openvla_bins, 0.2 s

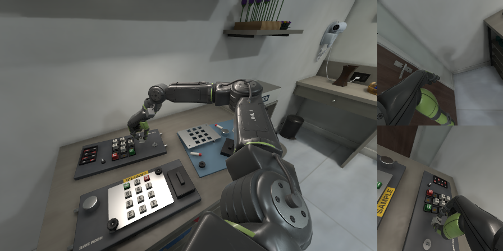R -207 53 607, 2 82 57, -100 3 -1, 5, tips 15 34 124, 16 62 125, 7 45 63, -10 42 56, -22 42 51. L -555 340 -49, 0 82 58, 81 33 -48, 96, tips 15 12 123, 21 -106 124, 4 -106 125, -13 -107 122, -28 -104 102. Base. Head -54 35. Camera 476, 0 -82 -58

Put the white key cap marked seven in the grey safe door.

81 135 118 129 98 107 1 128 128 128 128 128 128 128 128 128 128 128 128 128 128 128 128 128 128 128 128 128 255 128 128 128 128 128 128 128 128 128 128 128 128 128 128 128 128 128 128 128 128
